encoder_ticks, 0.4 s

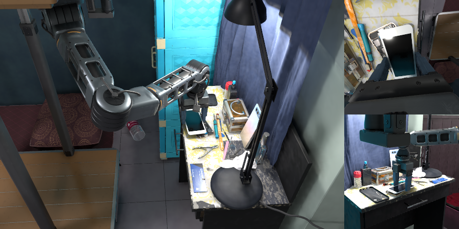R joints 70 77 -103 114 73 -84 -49, 753 -119 28, 0 0 -100, -99 -11 0, 70. Torso joints 241. Camera 603 -993 864, 5 73 -68, 100 -7 1
2841,2927,880,3350,2877,1097,1489,70,241

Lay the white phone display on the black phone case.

2842,2932,886,3354,2884,1092,1490,67,241
